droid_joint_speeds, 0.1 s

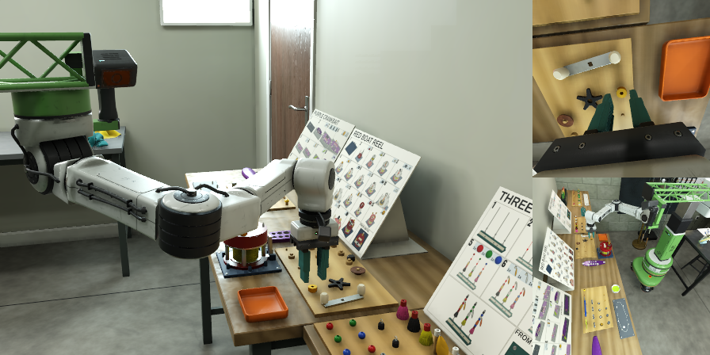R joints 64 83 -91 110 83 -91 -42, 826 -150 52, 0 1 -100, -100 5 0, 30. Torso joints 319. Base. Camera 373 -1070 564, 34 90 -27, 94 -35 -1

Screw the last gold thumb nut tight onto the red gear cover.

[0.01, -0.07, -0.07, -0.01, -0.09, 0.04, -0.02, 0.68, -0.001, 0.000, 0.000, 0.00]
